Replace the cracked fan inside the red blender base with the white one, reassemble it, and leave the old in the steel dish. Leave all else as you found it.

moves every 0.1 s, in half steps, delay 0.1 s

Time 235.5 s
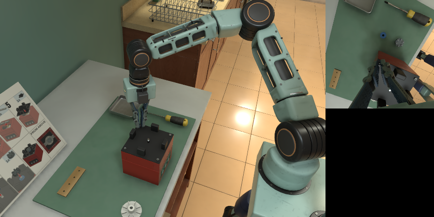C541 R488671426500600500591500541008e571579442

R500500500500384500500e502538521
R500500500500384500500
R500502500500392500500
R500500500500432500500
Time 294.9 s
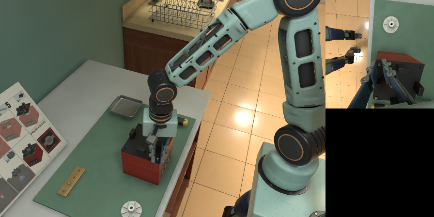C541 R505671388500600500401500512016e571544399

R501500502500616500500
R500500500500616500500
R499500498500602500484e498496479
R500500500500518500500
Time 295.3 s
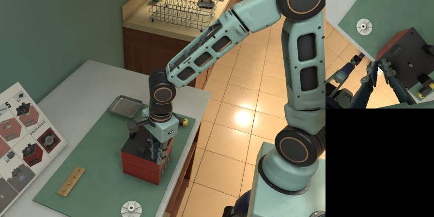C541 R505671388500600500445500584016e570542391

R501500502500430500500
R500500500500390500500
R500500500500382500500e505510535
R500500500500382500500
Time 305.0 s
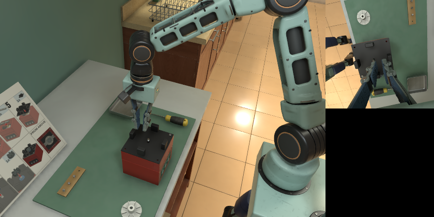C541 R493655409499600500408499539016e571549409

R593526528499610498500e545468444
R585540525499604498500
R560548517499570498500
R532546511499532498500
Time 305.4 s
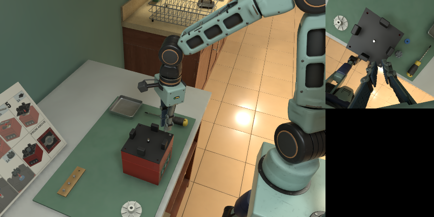C541 R513661415499600500462500593016e582541396

R513534506499512498500
R504518500
hold
R500502500
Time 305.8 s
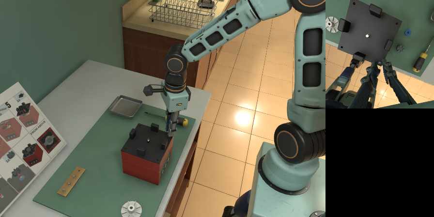C541 R516668416500600499471501596016e581541398

hold
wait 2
R500504500
R502510499
R502512499
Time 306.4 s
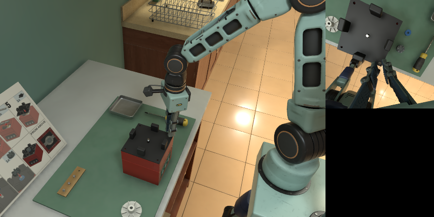C541 R516668416500600500471500596016e580542398

R500510500
R500510500
R500508500
R499506498
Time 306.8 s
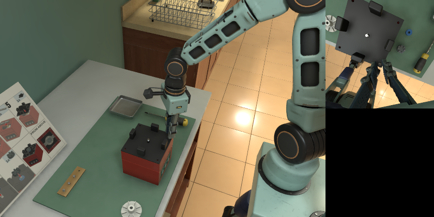C541 R516671416500600500471500596016e579542399

R500500500
hold
hold
hold
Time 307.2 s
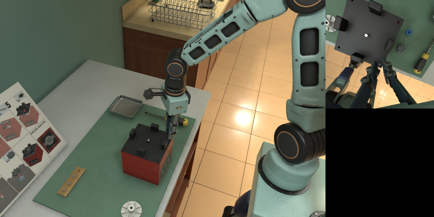C541 R516671416500600500471500596016e579542399

hold
hold
R499500498500500500484
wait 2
R500502500
hold
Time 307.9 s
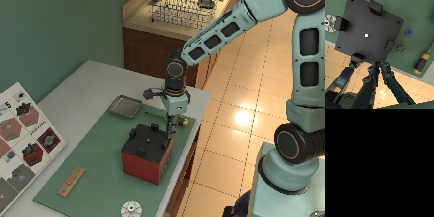C541 R516671416500600500471500596008e579542399

hold
R500502500500494500500
R500502500500456500500
R499502498500410500500
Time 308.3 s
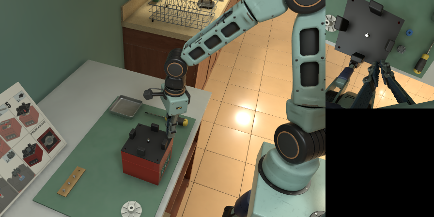C541 R516671416500600500470500595008e579542400

R499502498500388500500e514510531
R500502500500382500500
R500502500498380501500e518514540
R499502498498380501500e520518546
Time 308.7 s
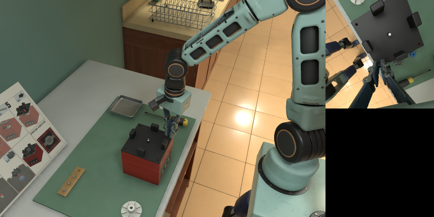C541 R516671416500600500412500548008e581544405

R499502498500384500500
R499502498500382500500e520524552
R499502498498380501500
R500502500497384499500e521536558
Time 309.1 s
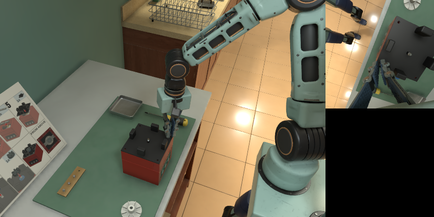C541 R516671416500600501404500471008e585548414

R499502498500382500500
R499500498500382500500e521544558
R499500498498382501500
R499502498497382499500
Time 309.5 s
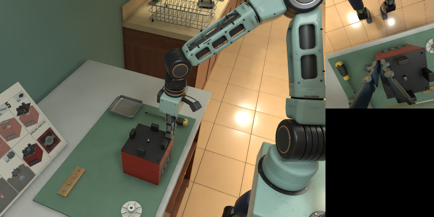C541 R515671416500600501473501404010e590556426

R500502500500382500500e510550554
R500502500500384500500
R500502500500382500500e510556548
R500502500500382500500
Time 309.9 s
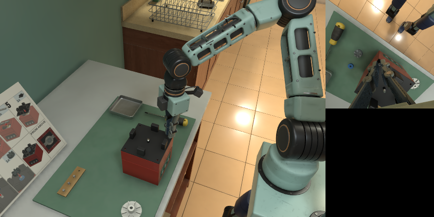C541 R515671415500600500558500418008e593566437

R500502500500382500500e507556540
R500502500500384500500
R500502500500384500500e504552533
R500502500500384500500
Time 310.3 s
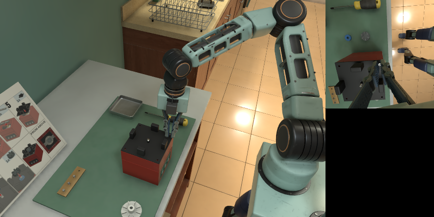C541 R515671415500600500600500494008e594578446

R500502500500384500500e499552526
R500502500500382500500
R500502500500382500500e498550522
R500502500500382500500
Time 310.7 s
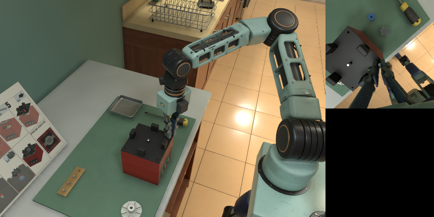C541 R515671415500600501568500573008e594589451

R500502500500384500500e496546517
R498502501500390500500
R498502501499428498500
R498502501500474500500
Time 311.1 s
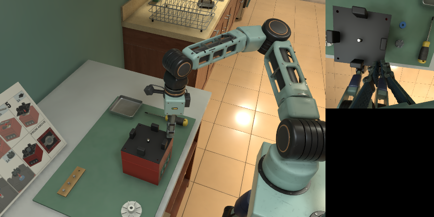C541 R515671415500600500487499599008e593598455

hold
hold
R500500500500550500510e503488497
R500498500498600501508
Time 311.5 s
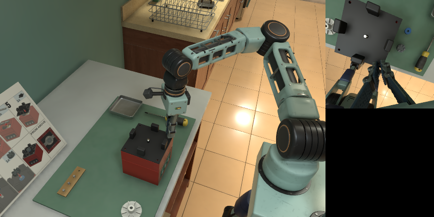C541 R515671415500600500475500597008e593599455

R500498500500616500500
R500500500500616500500e504456483
R499500498500616500500
R500500500500616500500e501456480
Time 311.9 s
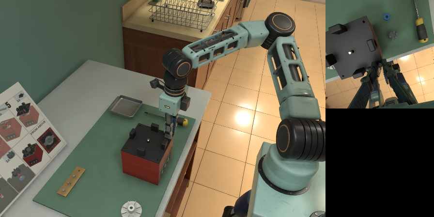C541 R515671415500600500554500584016e594590452

R500498500500616500500
R500500500498618501500e503454475
R500500500498618501500
R500500500500618500500e499452470
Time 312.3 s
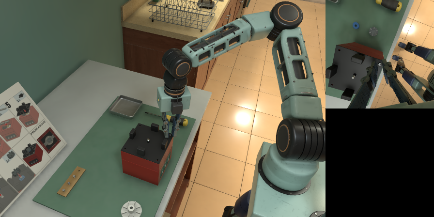C541 R515671415500600500599500512016e594580447

R500500500500616500500
R500500500500616500500e494452464
R500500500500616500500
R500500500500616500500
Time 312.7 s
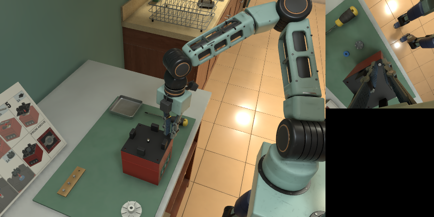C541 R515671415500600500572500430016e593569439

R500500500500616500500e489452455
R500498500498616501500
R500500500498616501500e487458451
R500500500500616500500
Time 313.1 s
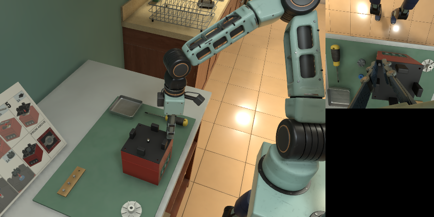C541 R515671415500600500491500400016e591558429

R500500500500618500500e482462447
R500498500500618500500
R503500501500616500500
R500500500500616500500e482476453
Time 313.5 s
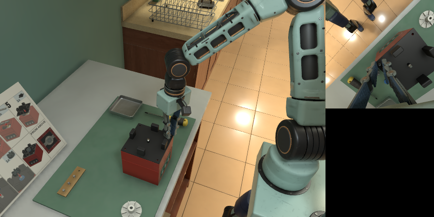C541 R515671415500600500416500445016e587549417

R500500500500616500500
R500500500500616500500
R500500500500616500500e484486463
R500502500500618500500
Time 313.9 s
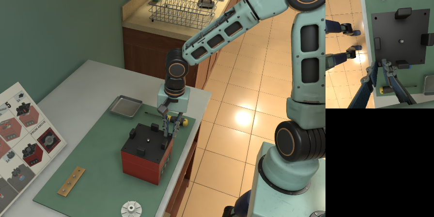C541 R516671415500600500405500530016e582544406

R503502501500618500500
R500500500500600500484e491494476
R499500498500516500500
R501500502500430500500
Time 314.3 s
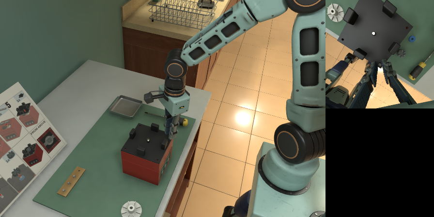C541 R516671415500600500459500591016e579543400

R500500500500390500500e514508531
R500500500500384500500
R500500500500384500500e518514540
R500500500500384500500
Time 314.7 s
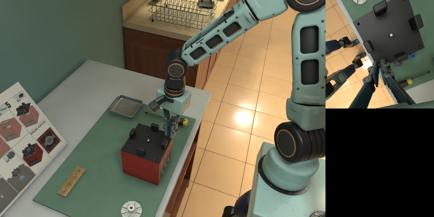C541 R516671415500600500410500545008e581544405

R500500500498382501500e521522548
R500500500498382501500
R500500500500384500500e521530554
R500500500500382500500
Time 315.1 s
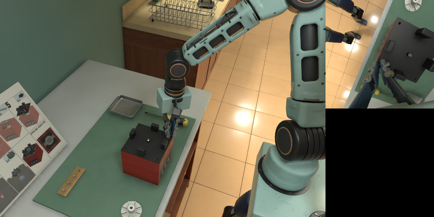C541 R516671415500600500409500459008e586548415

R500500500498384501500e520538557
R500500500500384500500
R500500500500384500500e517546555
R500500500500384500500
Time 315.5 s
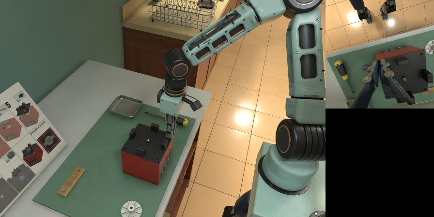C541 R516671415500600500475500403008e590556426

R500500500498382501500e513554555
R500500500500384500500
R500500500500384500500e509554544
R500500500500382500500
